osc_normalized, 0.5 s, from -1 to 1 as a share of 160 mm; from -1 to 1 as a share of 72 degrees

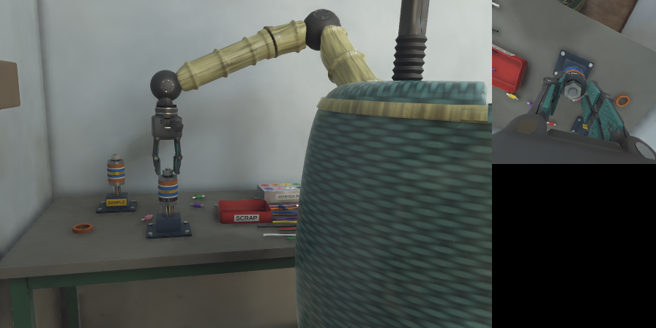R 704 -164 198, 0 1 -100, 64 77 0, 40. Base. Camera -58 634 433, 52 -83 -20, -85 -53 3

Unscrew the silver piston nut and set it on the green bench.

[-0.001, 0.002, 0.000, 0.004, 0.001, -0.804, 0.28, 0.000, 0.000, 0.000]
